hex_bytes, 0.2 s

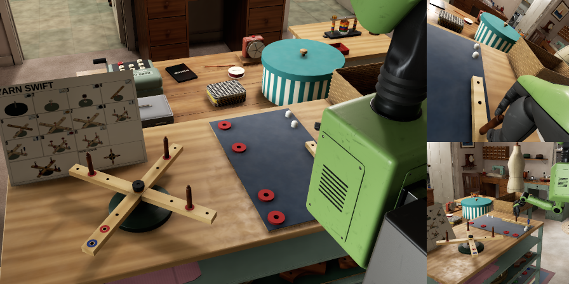R 377 862 1085, 0 100 0, 25 0 97, 13, tips 15 27 124, 15 66 126, 7 44 74, -10 40 66. Base. Camera 947, 0 60 80, 100 -1 0

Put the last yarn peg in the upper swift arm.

7F57FA83E8107FD7E1EA48018118008017E6801800800800800800800800800800
